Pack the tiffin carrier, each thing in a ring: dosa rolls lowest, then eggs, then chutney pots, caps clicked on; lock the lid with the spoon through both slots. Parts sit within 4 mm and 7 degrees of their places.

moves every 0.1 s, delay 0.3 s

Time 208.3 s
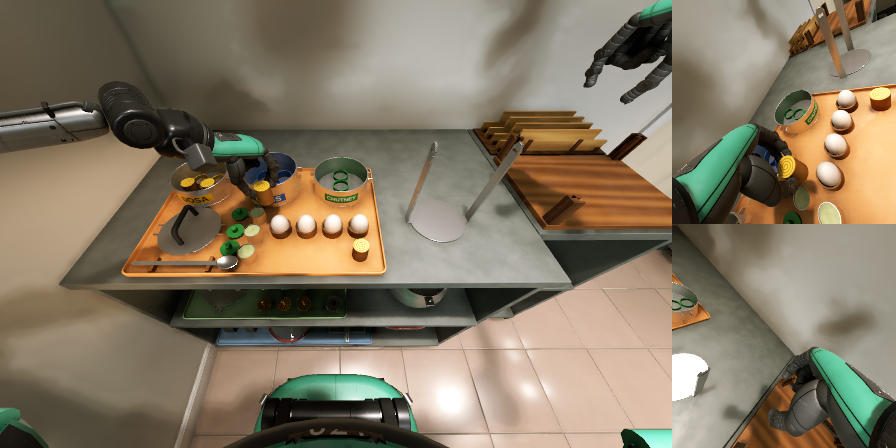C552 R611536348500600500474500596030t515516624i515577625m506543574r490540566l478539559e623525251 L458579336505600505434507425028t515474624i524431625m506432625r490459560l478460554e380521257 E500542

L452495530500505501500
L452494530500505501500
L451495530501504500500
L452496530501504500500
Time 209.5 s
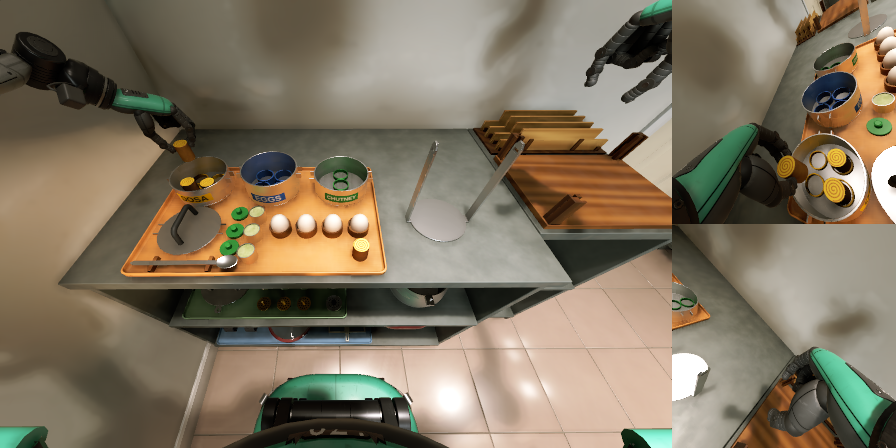C552 R611535348500600500474500596030t515516624i515577625m506543574r490540566l478539559e623525251 L403579371506600504422507437027t515474624i524432625m506433625r490459560l478460554e391526273 E500542

hold
hold
L501510501
L501520501
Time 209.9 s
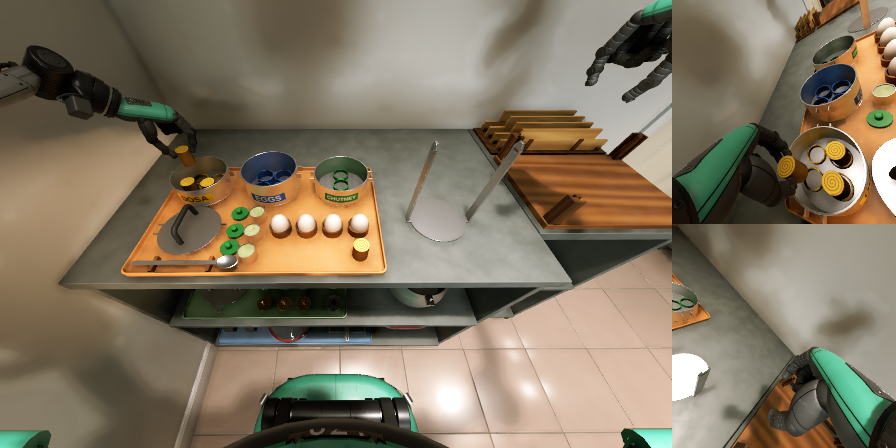C552 R611535348500600500474500596030t515516624i515577625m506543574r490540566l478539559e623525251 L402582371505600505422507437027t515474624i524432625m506433625r490459560l478460554e392529274 E500542

L501528501
L501528501
L500524500
L500516499t501496500i500502500
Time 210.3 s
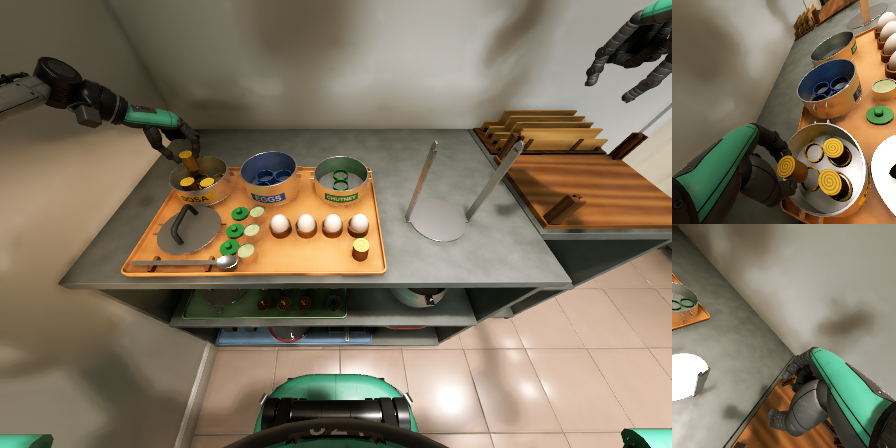C552 R611535348500600500474500596030t515516624i515577625m506543574r490540566l478539559e623525251 L402585371505600504423507437027t515474624i524432625m506433625r490459560l478460554e392530275 E500542

L500511499t500499500i500501500m500501500
L500508500t500501500i500499500m500499500
L500505500t500501500m500498500
L500502500t500502500i500498500m500497500
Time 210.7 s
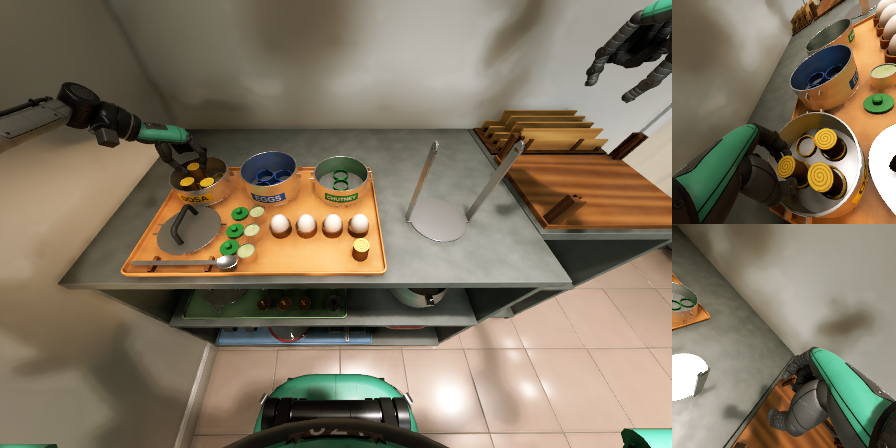C552 R611535348500600500474500596030t515516624i515577625m506543574r490540566l478539559e623525251 L403596371506600504423507437027t515474624i524432625m506433625r490459560l478460554e394535276 E500542

Lt500502500i500497500m500497500
Lt500505500i500495500m500495500r500500501l500500501
Lr500500502l500500502
Lm500497500r500501504l500500503
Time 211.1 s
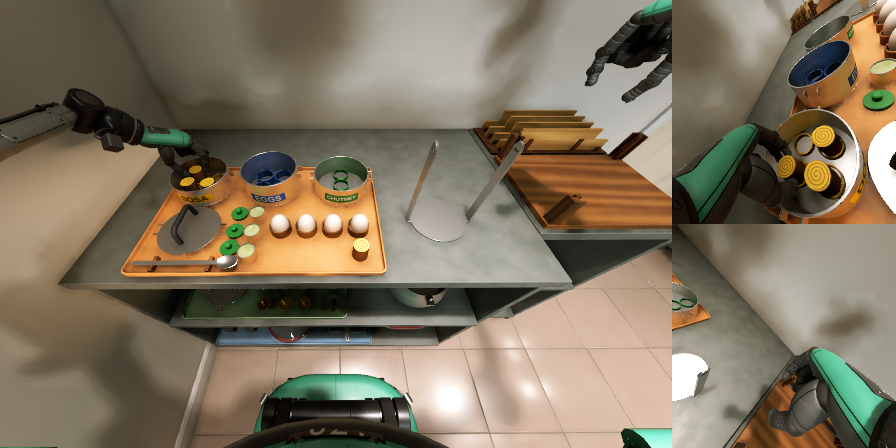C552 R611535348500600500474500596030t515516624i515577625m506543574r490540566l478539559e623525251 L402598371505600505423507437031t515476624i524430625m506430625r490459560l478460554e394536276 E500542

L500497500r500501504l500500502
L500485500m500499500l500500502
L501473499r500500502e495485496
L508467495e489481489
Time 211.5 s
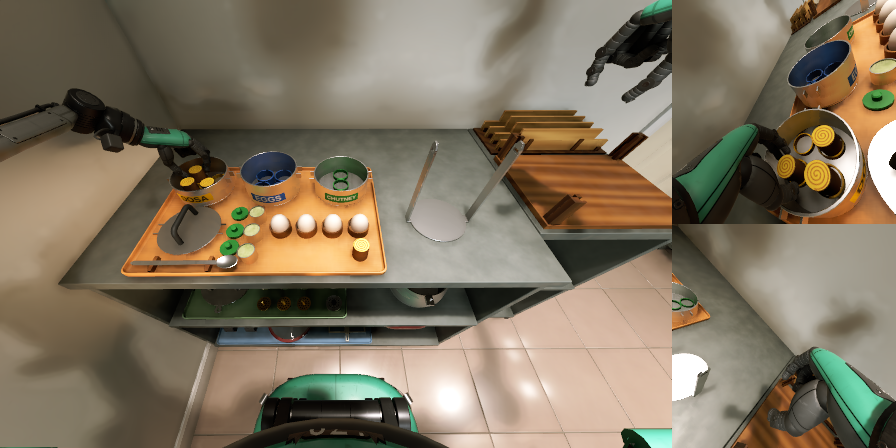C552 R611535348500600500474500596030t515516624i515577625m506543574r490540566l478539559e623525251 L402598371505600504423507437040t514480624i524425625m506426625r490460563l478460557e394536276 E500542

L516469490500498500500t501502500i500498500m500498500l501501502e484480484
L526480485500493500500
L534490481500488500500l501501501
L542498476500486500500t500501500
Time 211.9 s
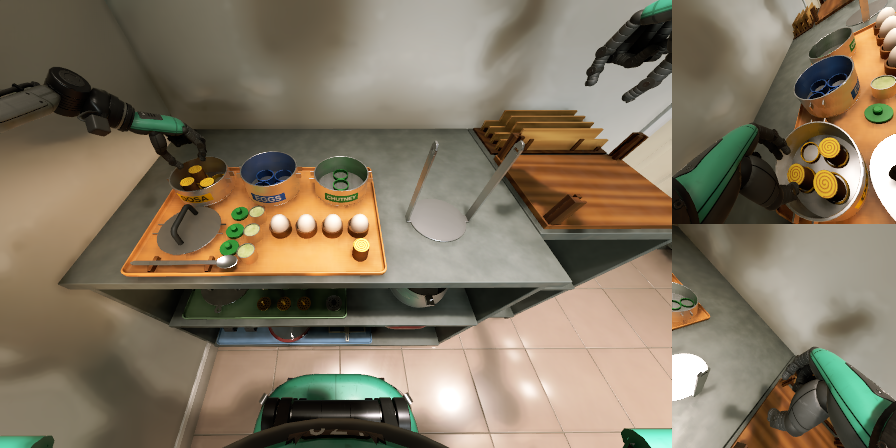C552 R611535348500600500474500596030t515516624i515577625m506543574r490540566l478539559e623525251 L405587370505600505423507437041t514481624i524425625m506425625r490460565l478460558e392531274 E500542

L549498474500486499500
L552499472500486499500
L553499472500486499500e494487488
L552499472500486499500e499485495
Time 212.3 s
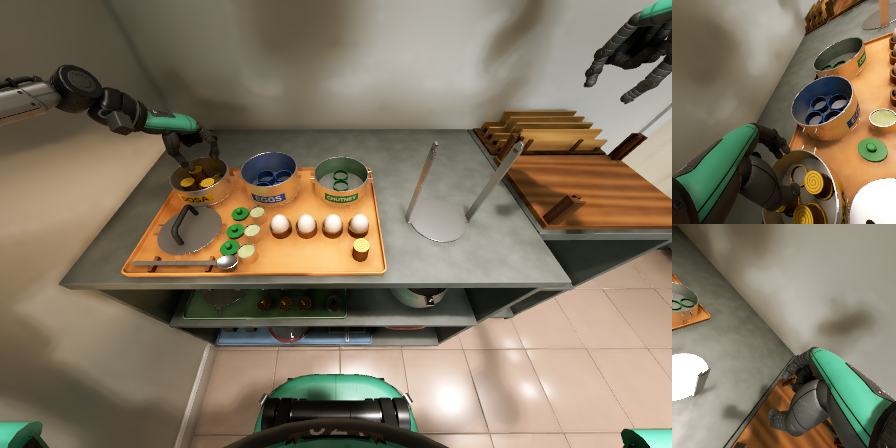C552 R611535348500600500474500596030t515516624i515577625m506543574r490540566l478539559e623525251 L419584362504600506434507425044t515482624i524424625m506423625r490460566l479461560e383526264 E500542

L552499472500486499500e501486500
L551498472500486499500e505488505
L551499471499486500500
L550499473499486500500
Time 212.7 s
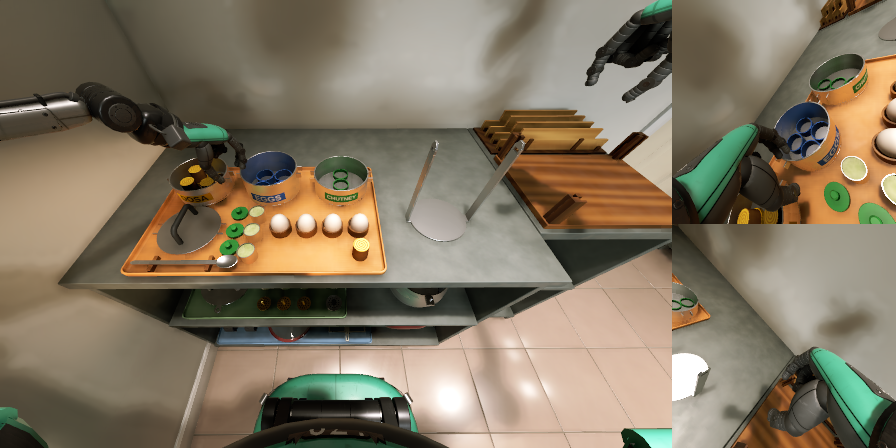C552 R611535348500600500474500596030t515516624i515577625m506543574r490540566l478539559e623525251 L437583352503600506448507415044t515483624i524424625m506423625r490460566l479461560e380520258 E500542

L551498473500485499500
L551499473500485499500e524491529
L551499472500486499500e532488533
L551499473500486500500e539487536
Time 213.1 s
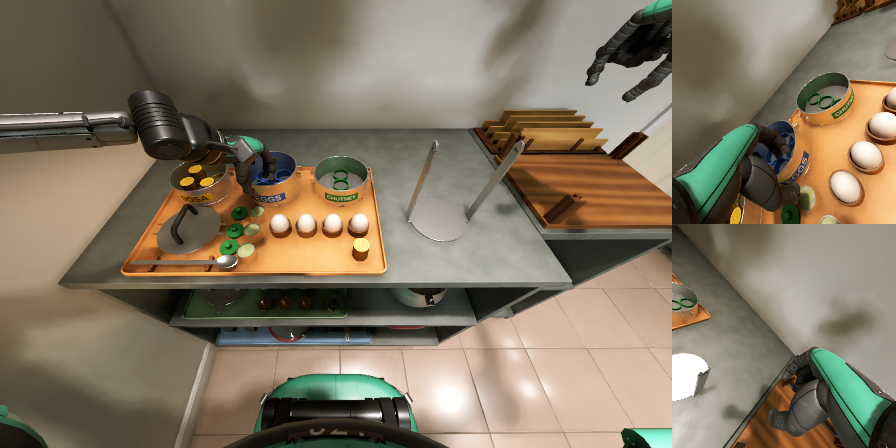C552 R611535348500600500474500596030t515516624i515577625m506543574r490540566l478539559e623525251 L460583340502600506467507406044t515483624i524424625m506423625r490460566l479461560e384516262 E500542

L551499472500486500500e545488536
L551500472500485499500e552492536
L551499473500485499500e557493533
L550498473499486499500e560494528
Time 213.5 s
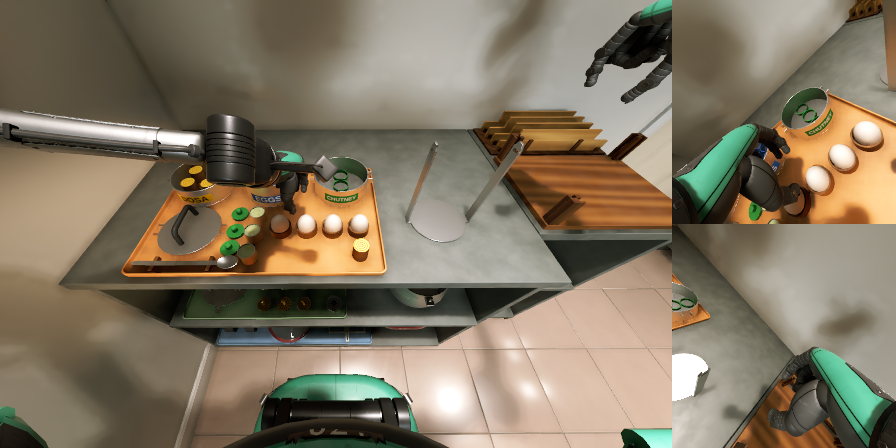C552 R611535348500600500474500596030t515516624i515577625m506543574r490540566l478539559e623525251 L478583330501600507484507402044t515483624i524424625m506423625r490460566l479461560e396512275 E500542

L546500474499487500500
L538501479500489500500
L528504484500491500500
L518513490
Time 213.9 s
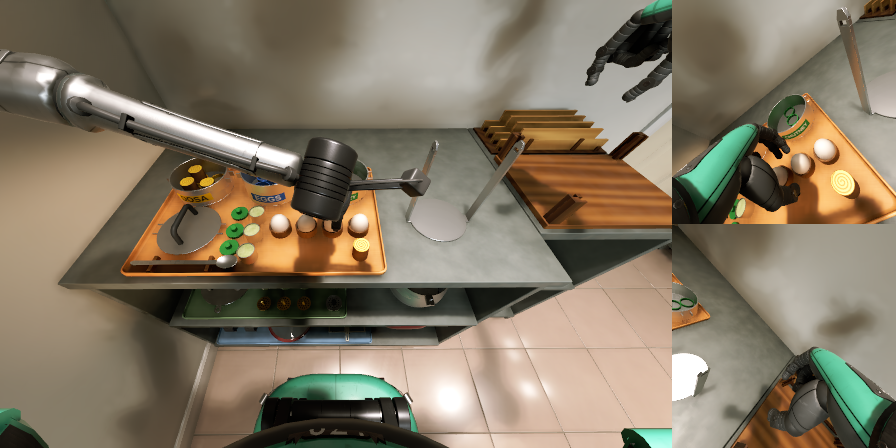C552 R611535348500600500474500596030t515516624i515577625m506543574r490540566l478539559e622525251 L501582317500600507507507400044t515483624i524424625m506423625r490460566l479461560e418509288 E500542

L510520494
L504516497
hold
L500500500
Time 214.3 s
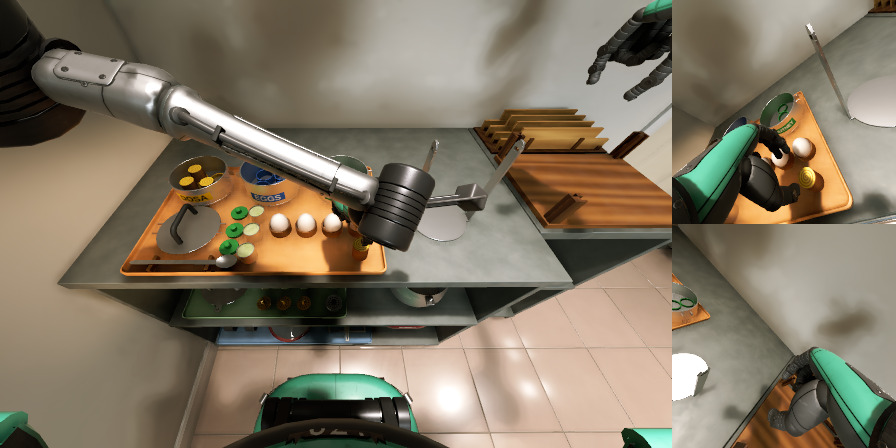C552 R611535348500600500474500596030t515516624i515577625m506543574r490540566l478539559e622525251 L512585312498600507517507402044t515483624i524424625m506423625r490460566l479461560e435511293 E500542

hold
L500501500
L499511500e502503501
L499521499t500497500i500503500m500502500e505508502
L499526499t500492500i500508500m500508500e506512503
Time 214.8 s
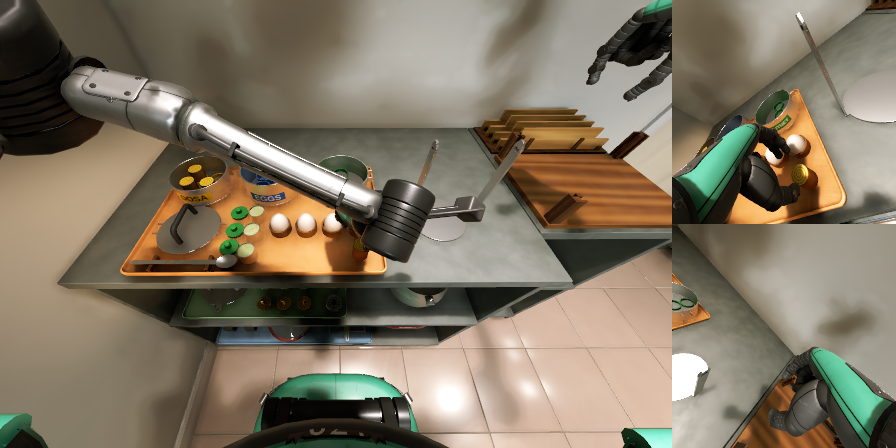C552 R611535348500600500474500596030t515516624i515577625m506543574r490540566l478539559e622525251 L512588311499600507517507402044t515483624i524424625m506423625r490460566l479461560e438513294 E500542

L500523500t500499500i500502500m500502500e507510502
L500515500t500495500i500502500m500502500r500500499l500500499e503508502
Lt500499500i500502500m500502500r500500501l500499500e502501500
Lt500496500i500505500m500505500l500500501
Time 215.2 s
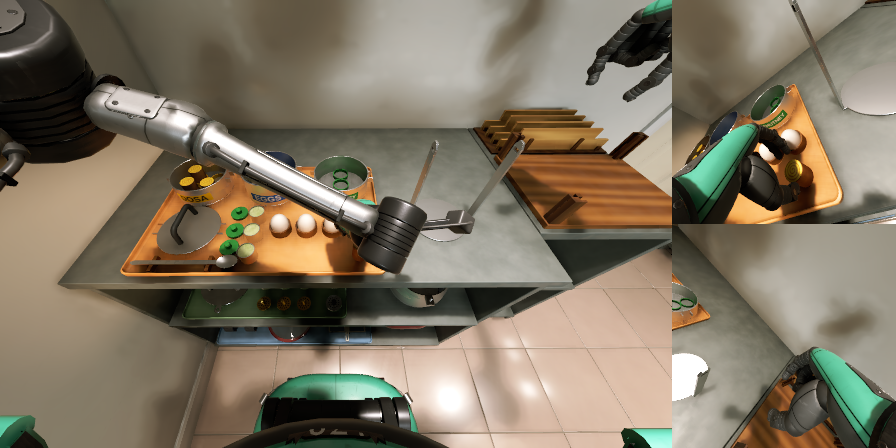C552 R611535348500600500474500596030t515516624i515577625m506543574r490540566l478539559e622525251 L512595311499600507517507402038t515480624i524427625m506426625r490460566l479461560e439516295 E500542

Lt500496500i500505500m500505500r500500501l500500501
Lt500499500i500502500m500502500
Lt500495499r500500498l500500499
L500498500i499501499m500501499r500500497l500500497
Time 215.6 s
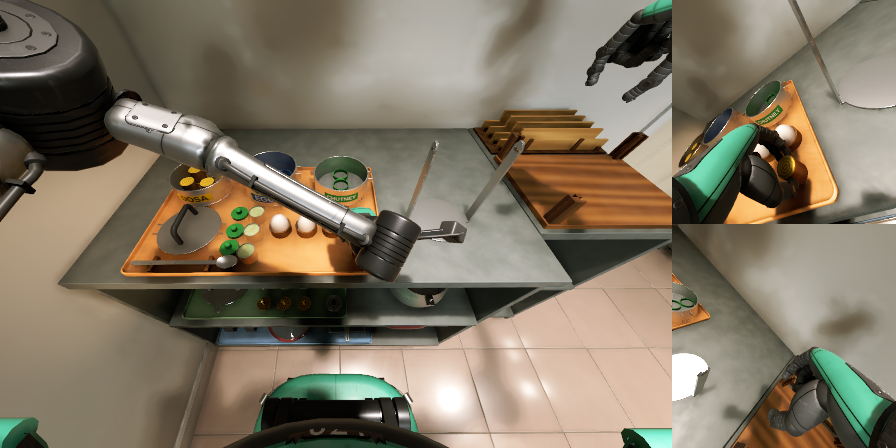C552 R611535348500600500474500596030t515516624i515577625m506543574r490540566l478539559e622525251 L512599311499600507517507402032t515477624i524430625m506430625r490460566l479461560e440518295 E500542

L500486500t500493499i499503499m500502499
L499472500m500503499r500500497l501500497
L496458502t500495499r500500497
L492452505500499500500l500499498e483476492
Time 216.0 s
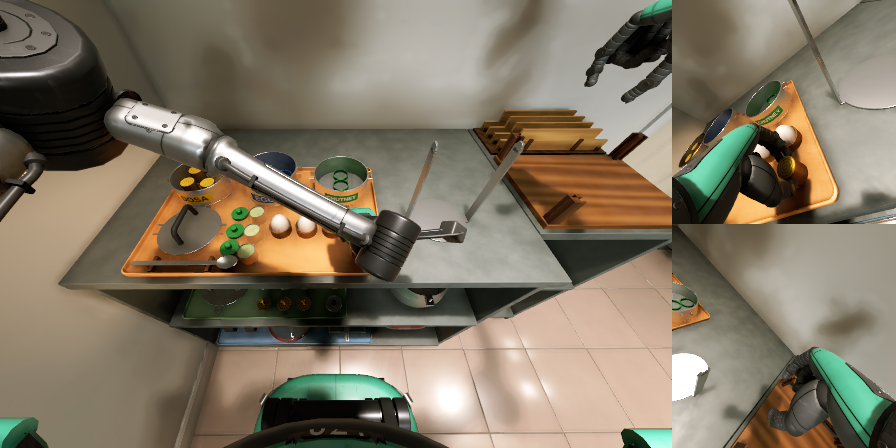C552 R611535348500600500474500596030t515516624i515577625m506543574r490540566l478539559e623525251 L512599311499600507517507402030t515475624i524431625m506431625r490460565l479461559e440518295 E500542

L479458512500496500500r500499498e474478491
L467471520500493500500e467485489
L457486526500492500500
L453494529500492500500
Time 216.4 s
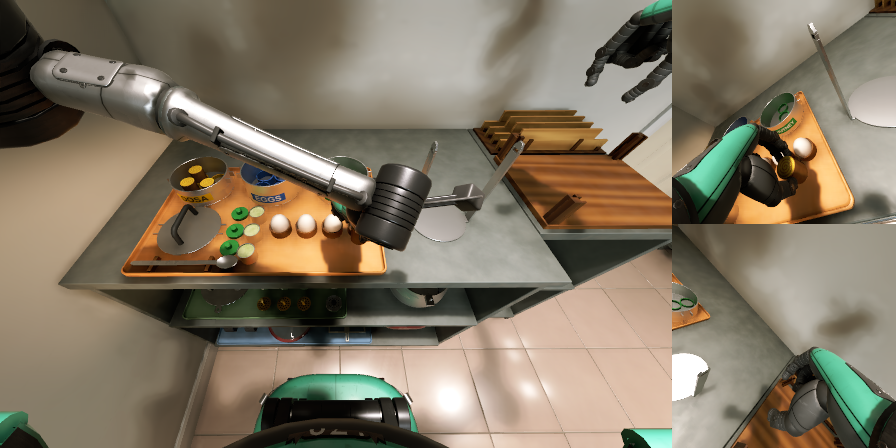C552 R611535348500600500474500596030t515516624i515577625m506543574r490540566l478539559e622525251 L510582313499600507518507402028t515475624i523432625m507432625r491460561l479460555e435511293 E500542

L452499529500492500500
L452499530500492500500e466504486
L453500529500492500500e469502485
L452499529500492501500e472503485
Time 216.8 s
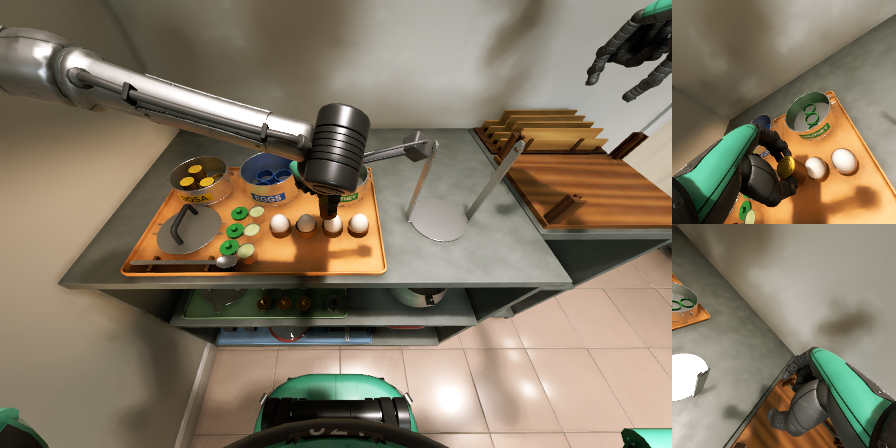C552 R611535348500600500474500596030t515516624i515577625m506543574r490540566l478539559e623525251 L493576323498600507529507404028t515474624i523432625m507432625r491459560l479460555e420507288 E500542

L452500529500492501500e473505485
L452500530500492500500e475506485
L453499530501492500500e478506486
L453498529501492500500e483506488
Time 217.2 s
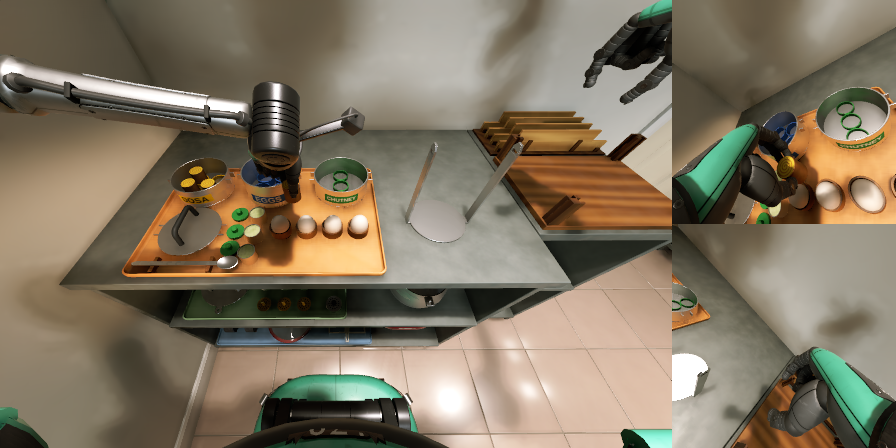C552 R611536348500600500474500596030t515516624i515577625m506543574r490540566l478539559e623525251 L476577334498600506538506408027t515474624i523432625m507432625r491459560l479460555e407510283 E500542

L453500528500492501500e486505490
L452500529500492501500e488505491
L453499529501493500500e491504493
L452499529501492500500
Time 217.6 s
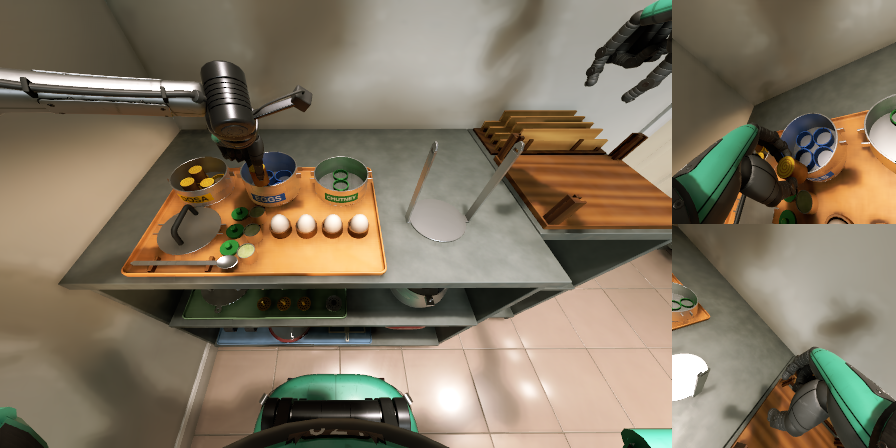C552 R611535348500600500474500596030t515516624i515577625m506543574r490540566l478539559e623525251 L456577346497600506548507413027t515474624i523432625m507432625r491459560l479460555e398512277 E500542

L453499529500492500500
L453500528500492500500
L457500526501492500500
L463501523501493501500e504502505
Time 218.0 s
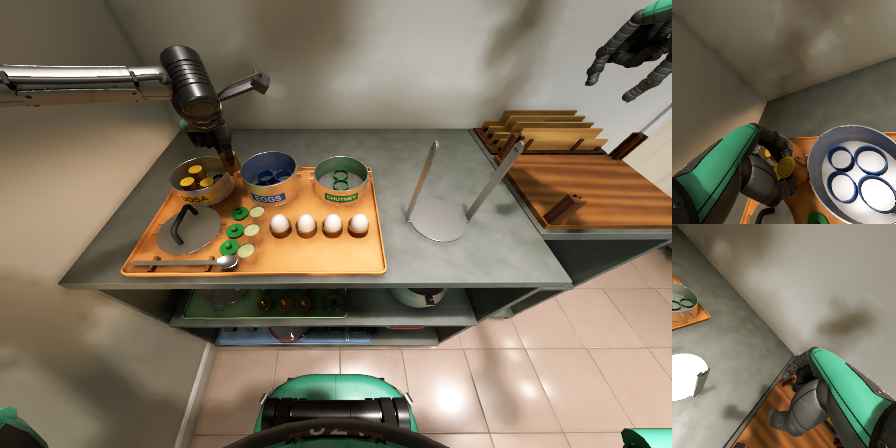C552 R611535348500600500474500596030t515516624i515577625m506543574r490540566l478539559e623525251 L434577359496600505559507419027t515474624i523432625m507432625r491459560l479460555e394514274 E500542

L474509516
L485515510500498500500
L494514503500499500500
L498505501
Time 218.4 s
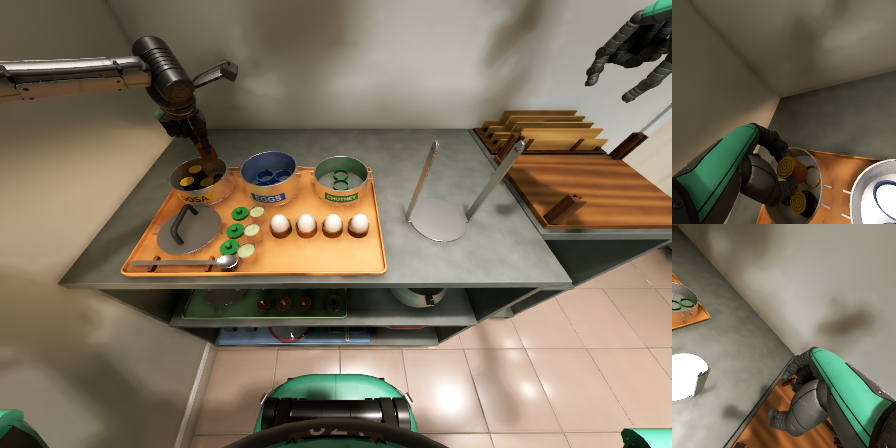C552 R611535348500600500474500596030t515516624i515577625m506543574r490540566l478539559e623525251 L418577369496600505566507426027t515474624i523432625m507432625r491459560l479460555e394516274 E500542

hold
hold
hold
hold
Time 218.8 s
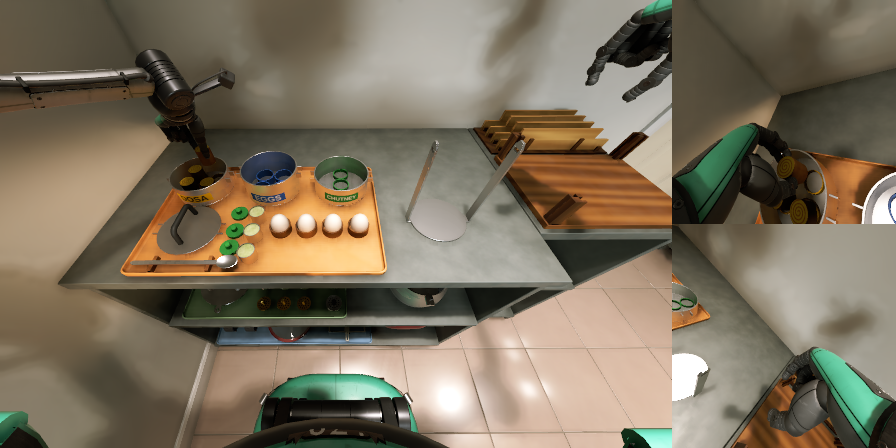C552 R611535348500600500474500596030t515516624i515577625m506543574r490540566l478539559e623525251 L415581371496600505567506426027t515474624i523432625m507432625r491459560l479460555e394518275 E500542

L501510499
L502521498
L502530498
L501529499e503508504
L500524500
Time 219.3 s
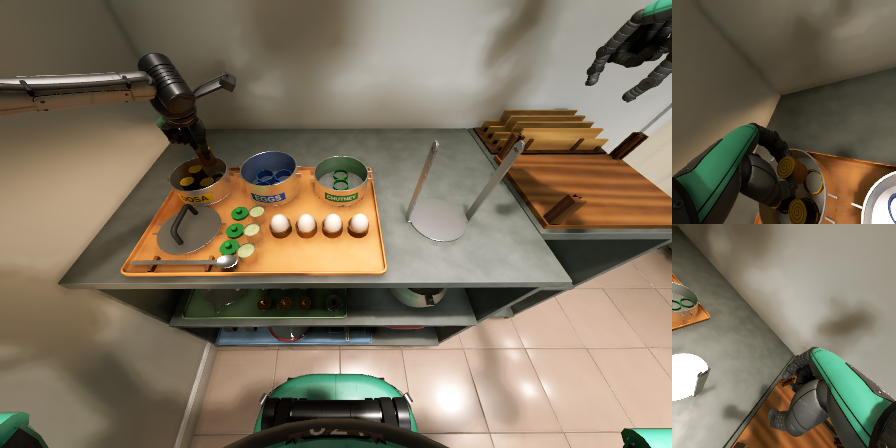C552 R611535348500600500474500596030t515516624i515577625m506543574r490540566l478539559e623525251 L415583371495600505567507426027t515474624i523432625m507432625r491459560l479460555e394518275 E500542

L501516500t501497500i500502500l500500499
L500512499t500499500i500501500m500501500l500500499
L500509499t500501500i500499500m500499500l500500501
L499505500t500501500i500498500m500498500l500500501
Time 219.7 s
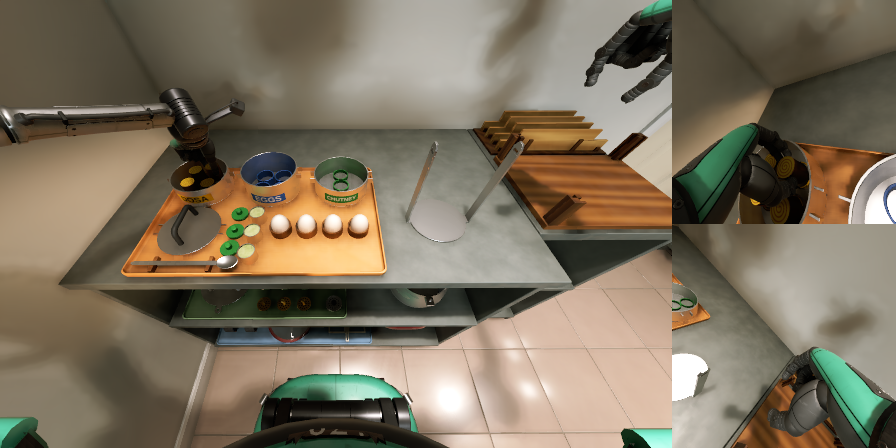C552 R611535348500600500474500596030t515516624i515577625m506543574r490540566l478539559e623525251 L416595371496600505567506426027t515474624i523432625m507432625r491459560l479460555e395522277 E500542

Lt500502500i500497500m500497500
L500500500t500502500i500497500m500497500
Lt500505500i500496500m500495500r500500501
Lr500500502l500500502
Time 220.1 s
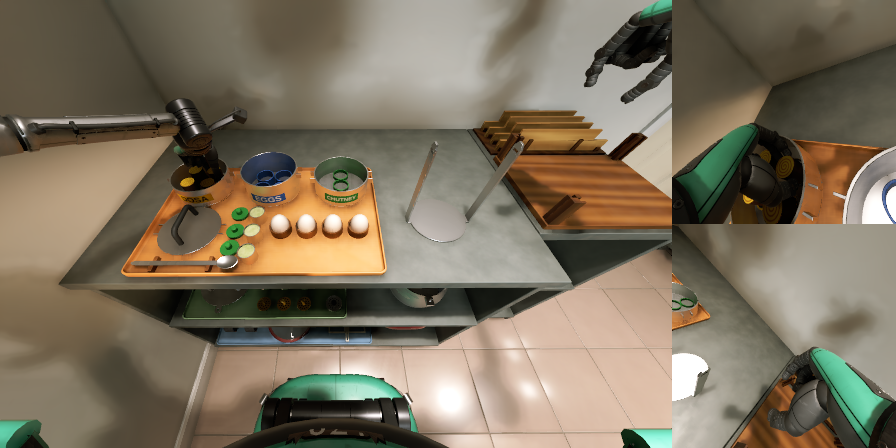C552 R611535348500600500474500596030t515516624i515577625m506543574r490540566l478539559e623525251 L415598371495600505567507426030t515476624i524431625m507431625r491459560l478460555e396524278 E500542

Lr500501503l501501503
Li500499500r500501503
Li500499500l501501502
L500493499r500500502
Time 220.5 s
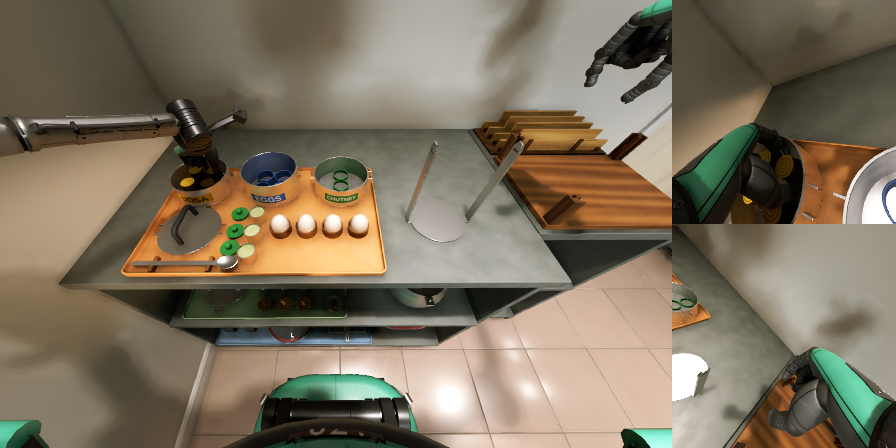C552 R611535348500600500474500596030t515516624i515577625m506543574r490540566l478539559e623525251 L416599370495600505567507426039t515480624i524426625m507426625r491459562l478460556e396524278 E500542

L500480499l500500501
L499473496501501500500r499500502
L497474492502504500500
L496482487504508501500t500494500i500505500m500505500
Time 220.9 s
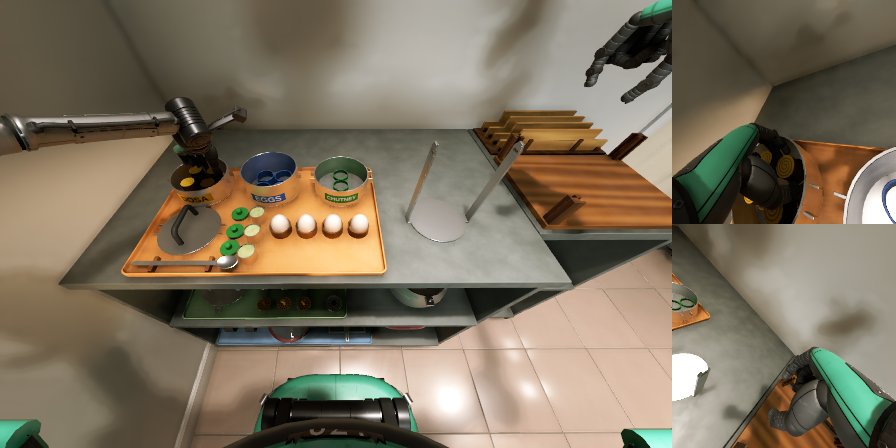C552 R611535348500600500474500596030t515516624i515577625m506543574r490540566l478539559e623525251 L416597370495600505567507426040t515481624i524425625m507425625r491460565l479461559e396524278 E500542

L495489485506513502500t500488500i500511500m500511500e478496475
L494495482507516502500i500512500m500511500e475499469
L494497480507518502500t500497500i500502500m500501500r500499499
L494496478507518502500t501495498i500502499m500502499r500499498l500500498
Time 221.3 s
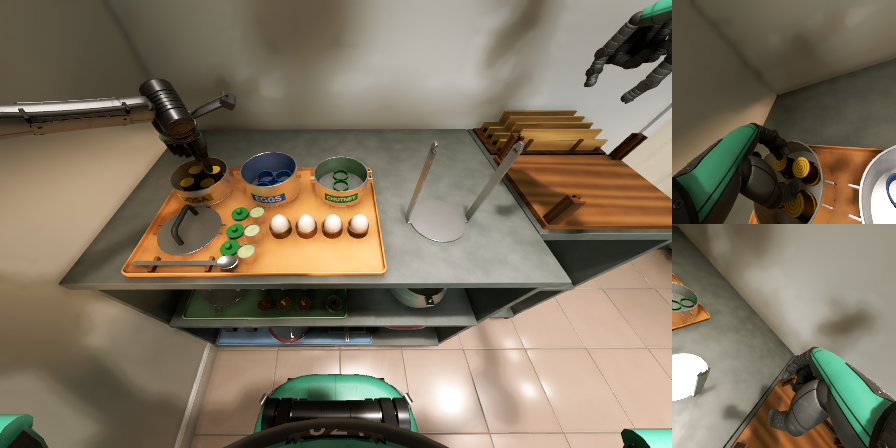C552 R611535348500600500474500596030t515516624i515577625m506543574r490540566l478539559e622525251 L414588367495599509561510422035t515478625i524428625m507428625r490460566l479461559e391521272 E500542

L493497477507518502500t500500499i500501500m499500500r500499500l500500501
L493497477507517502500t500497499i500504499m500503499r501500500l501500500
L493498477507517502500t500498500i500503500m500502500r500500498l501499498
L494498477508518502500r500500497l501500497
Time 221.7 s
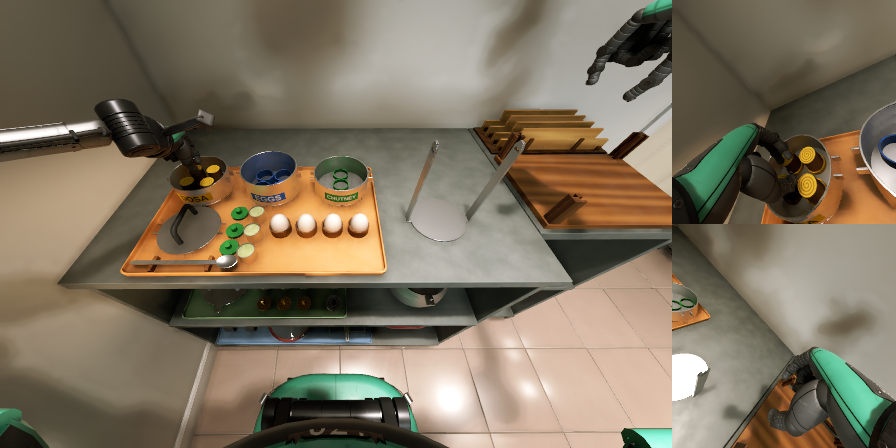C552 R611535348500600500474500596030t515516624i515577625m506543574r490540566l478539559e623525251 L412586359496598521540521411019t515469624i524435625m507435625r490460565l479461558e381522258 E500542

L493498477508518502500r500500497
L492497477507518502500t500502501i500500501m500501501r500500503l500501502
L492497478507518501500t500501500i499500500m500501500r500500503
L493497479507518501500t500498500i500502500m500502500r500499500l500499500
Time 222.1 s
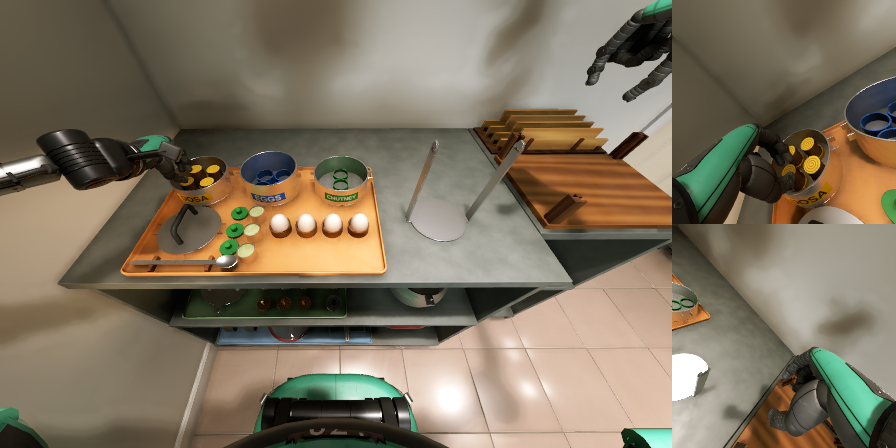C552 R611535348500600500474500596030t515516624i515577625m506543574r490540566l478539559e623525251 L410584350499595532516532406014t515467623i524439625m506437625r490460563l479461557e373528241 E500542

L494499481507518502500t500500501i500499500m500501500r500500501l500500501
L495503485506514502500i501499500l500500501
L495508489504508501500i500499500
L497510492502504500500t500501500
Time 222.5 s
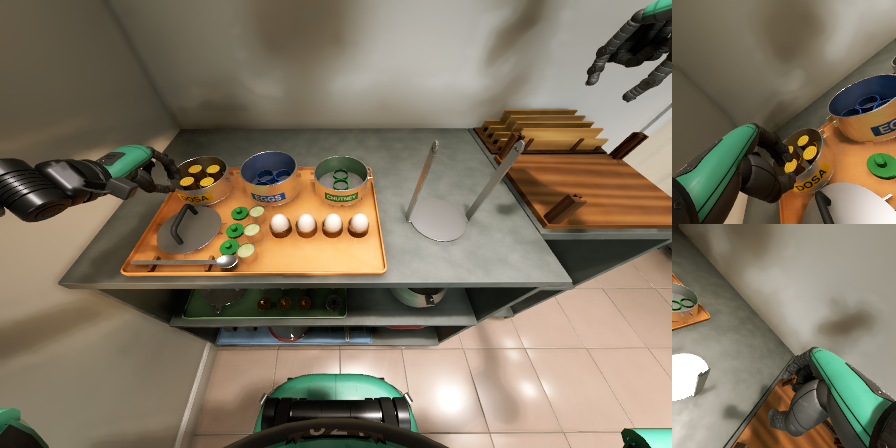C552 R611535348500600500474500596030t515516624i515577625m506543574r490540566l478539559e623525251 L408583343505592540495540409014t515467624i523439625m506438625r490459565l479461559e371534224 E500542

hold
hold
hold
B501500500
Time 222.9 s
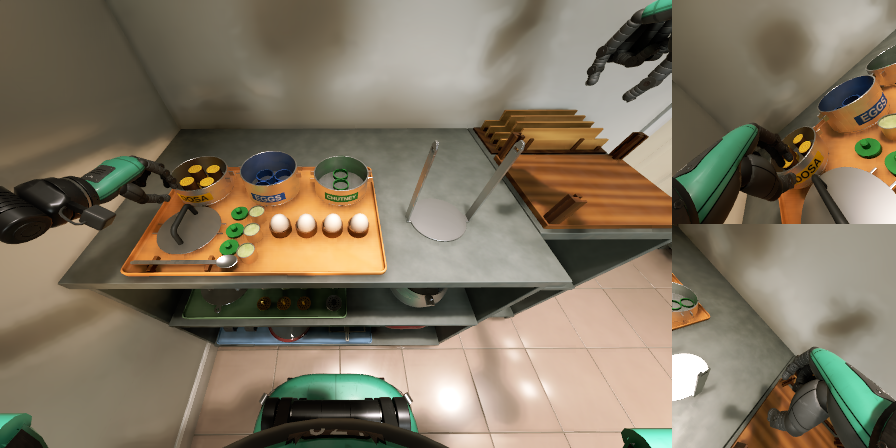C552 R611535348500600500474500596030t515516624i515577625m506543574r490540566l478539559e623525251 L406586337510589545481546413015t515468625i524438625m506439625r490460566l479461559e371536216 E500542

B506500500
B514501500
B521502500
B522502500
B516502500
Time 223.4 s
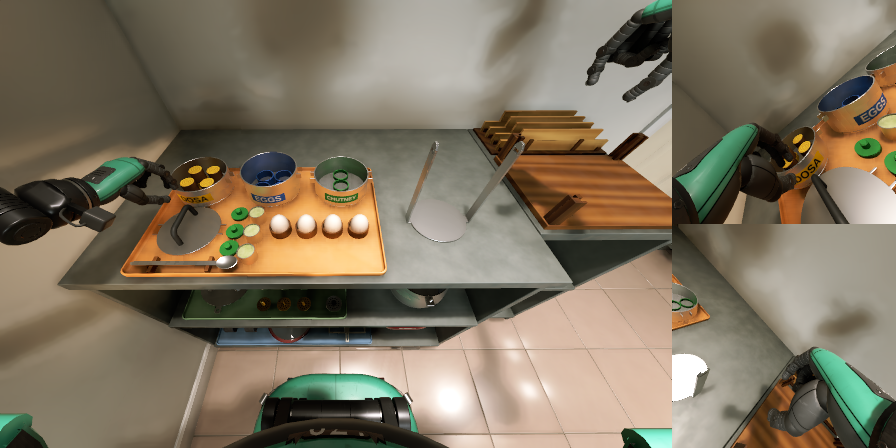C552 R611535348500600501474499596030t515516624i515577625m506543574r490540566l478539559e623525252 L406586338510589545481546413015t515468625i524438625m506439625r490460566l479461559e371536216 E500542

hold
hold
L500497495
hold
